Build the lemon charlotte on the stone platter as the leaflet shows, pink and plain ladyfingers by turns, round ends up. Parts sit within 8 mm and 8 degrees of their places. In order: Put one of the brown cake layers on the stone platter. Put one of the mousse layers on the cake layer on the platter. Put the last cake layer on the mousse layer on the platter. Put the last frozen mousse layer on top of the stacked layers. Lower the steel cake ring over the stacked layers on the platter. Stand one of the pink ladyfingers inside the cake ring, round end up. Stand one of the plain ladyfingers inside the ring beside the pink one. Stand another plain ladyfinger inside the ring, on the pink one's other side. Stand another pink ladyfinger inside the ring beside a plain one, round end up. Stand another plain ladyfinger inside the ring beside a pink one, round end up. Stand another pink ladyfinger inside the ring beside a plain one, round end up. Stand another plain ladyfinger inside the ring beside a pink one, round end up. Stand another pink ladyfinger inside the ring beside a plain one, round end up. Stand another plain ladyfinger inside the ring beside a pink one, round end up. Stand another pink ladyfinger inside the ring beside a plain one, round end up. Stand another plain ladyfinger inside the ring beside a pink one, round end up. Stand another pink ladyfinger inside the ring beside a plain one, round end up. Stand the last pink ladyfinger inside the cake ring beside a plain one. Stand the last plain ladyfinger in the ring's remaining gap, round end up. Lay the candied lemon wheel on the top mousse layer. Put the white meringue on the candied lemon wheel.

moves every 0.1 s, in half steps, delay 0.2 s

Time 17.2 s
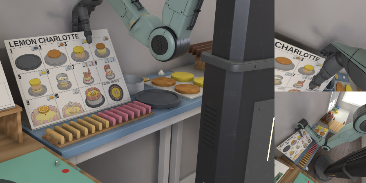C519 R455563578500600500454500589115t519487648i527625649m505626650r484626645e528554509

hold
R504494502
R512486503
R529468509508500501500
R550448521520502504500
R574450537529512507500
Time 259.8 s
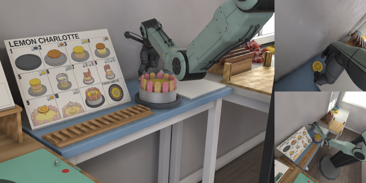C519 R513616649480598508535500594039t520516640i520596641m508553590r486548580e548578536

R500526502
R503546506
R503542506500502500500
R500522502
R500510498
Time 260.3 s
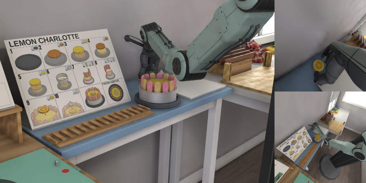C519 R514621649481598507535500594039t520516640i520596641m508553590r486548580e549578536

hold
hold
hold
R500504500t500501497i501498497
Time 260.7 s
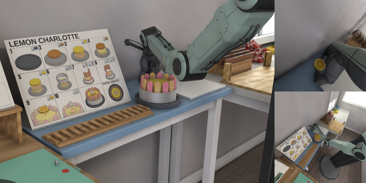C519 R514624650480598507536500593039t520516640i520596641m508553590r486548580e549578535

R500506500t501505492i502495492
R500508500t501505492i502495492
R500506500t501505493i501496494
R500504500t501504496i501496497
R500502500t501504498i501496499
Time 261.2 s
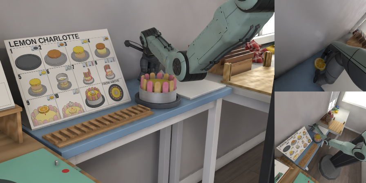C519 R514625650481598507536500593031t521521632i522590632m508553590r486548580e549578535

R500502500i501495500
Rt499499502i500499500
Rt499501501i500497498m500500498r500500498
Rt499503500i500496498m500499496r500500496
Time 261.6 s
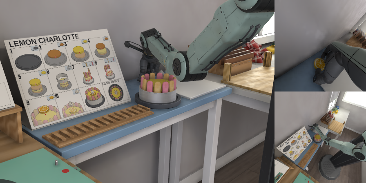C519 R514626650481598508536500593027t522524629i522587631m508553590r486548580e549578535

R500498500t500504500
R500494500t501506497i501494499m500500496r500500496
R500484500m500500496r500500497
R500474500m500500496r500500497
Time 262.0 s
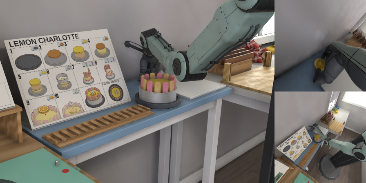C519 R514625650481598507536500593027t521523631i522587630m508552586r487548576e549578535

R500468500t500505498m500500496r500501497
R500464496500498500500
R504456476498494500500i501493498m500500496r500501497
R509450451498492500500
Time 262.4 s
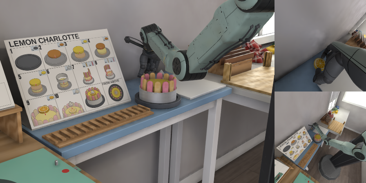C519 R514620650481598508536500593027t522524629i522588631m508552581r486549572e549578536

R514454432500488500500m500501497r500501497
R515462422500484500500
R514468418498484500500
R518468410498482500500m500501499r500502499
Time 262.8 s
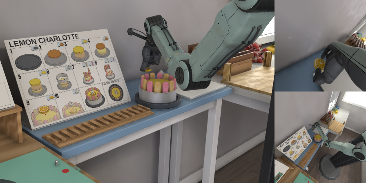C519 R516610638480598507529499596027t522524629i522588631m508553577r486550568e551584530

R519466402498480500500
R520466394498478500500
R520466390496478500500
R522470387496478498500
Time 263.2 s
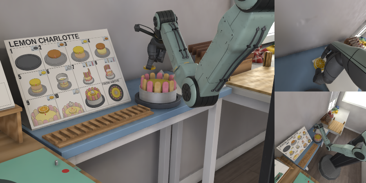C519 R520602618479598505515498599028t522524629i522588631m508554576r486552567e555594519

R522476389496476498500
R520486394492476499500
R519496406490478499500
R512512439488484499500
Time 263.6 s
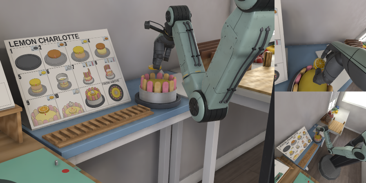C519 R524596593479598501499499600028t522524629i522588631m508554576r486552567e560602508

R506524473486490499500
R501520494488496499500
hold
hold
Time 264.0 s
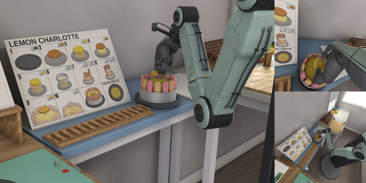C519 R526598582480598492489506599028t522524629i522588631m508554576r486552567e563605502

hold
hold
hold
R500498500
hold
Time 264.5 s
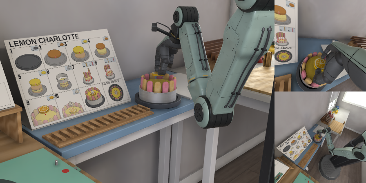C519 R526599581480597490489508599028t522524629i522588631m508554576r486552567e563605503

hold
hold
R500510498498498500500
R502518496496496498500
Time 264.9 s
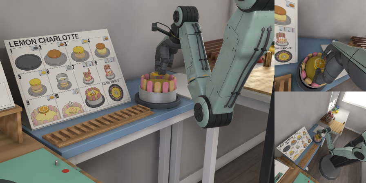C519 R526599582480597490489508599028t522524629i522588631m508554576r486552567e563605503

R502524498
R500524500
R500520500
R500514498
